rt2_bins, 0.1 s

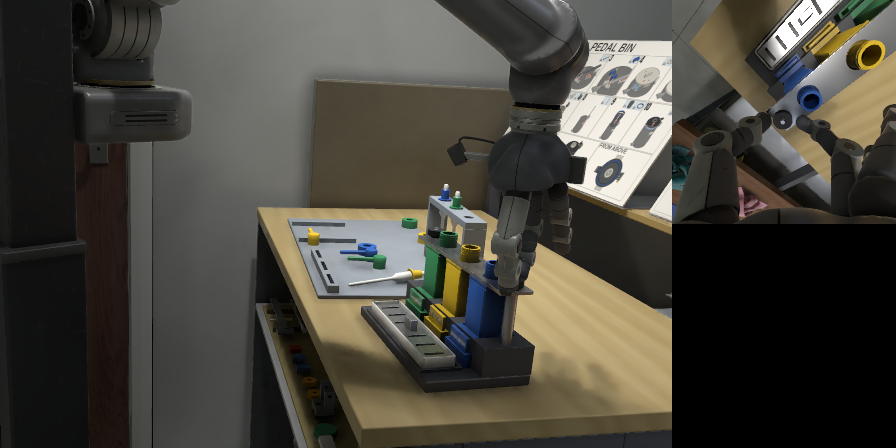R 295 -649 974, 0 0 -100, 94 35 0, 33, tips 0 -29 176, 30 124 157, 0 27 178, -30 125 157. Base. Camera -450 -1146 1234, 64 73 -24, 76 -65 6

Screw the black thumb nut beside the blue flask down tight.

0 128 128 128 128 128 128 212 128 130 128 128 128 128 128 126 128 128 128 128 128 128 128
